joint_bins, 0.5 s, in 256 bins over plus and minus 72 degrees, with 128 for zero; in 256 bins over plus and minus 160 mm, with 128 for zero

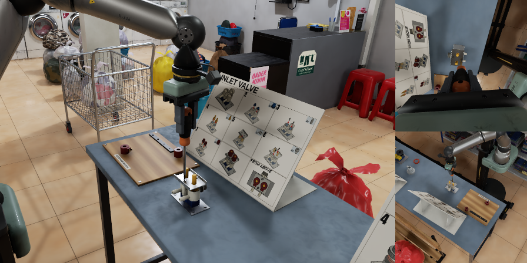R joints 82 29 -44 87 21 73 -143, -167 -491 229, 1 0 -100, -24 97 0, 32. Torso joints 514. Base. Camera -825 -73 582, 74 -51 -43, -56 -83 3

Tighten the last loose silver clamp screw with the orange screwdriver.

128 129 128 129 128 127 126 61 128 128 128 128
